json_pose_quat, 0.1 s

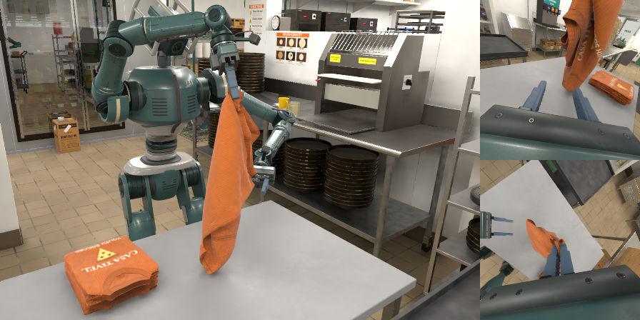R 588 -36 513, 43 0 -90, 83 -41 39, 4. L 511 94 181, 68 -69 -23, -71 -70 0, 52. Base. Camera 1443 -591 675, -79 53 -32, 55 83 2
{"right": {"position": [0.588, -0.036, 0.513], "rotation": [0.120, 0.819, 0.530, 0.182], "gripper": 0.004}, "left": {"position": [0.511, 0.094, 0.181], "rotation": [0.240, 0.723, -0.302, 0.574], "gripper": 0.052}, "base": [0.000, 0.000, 0.000]}

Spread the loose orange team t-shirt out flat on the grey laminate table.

{"right": {"position": [0.588, -0.036, 0.514], "rotation": [0.120, 0.820, 0.530, 0.183], "gripper": 0.001}, "left": {"position": [0.510, 0.086, 0.147], "rotation": [0.221, 0.747, -0.306, 0.547]}}
